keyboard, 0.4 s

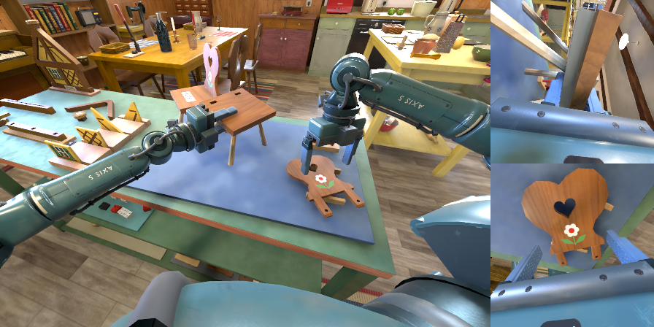R 203 325 347, 4 99 -13, 96 0 29, 110. L -37 262 467, 74 1 67, 11 -99 -10, 29. Base. Head -20 43. Camera 416, 0 68 73, 100 0 0

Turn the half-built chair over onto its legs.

L> f20 w6 k2 q1 l2 x28
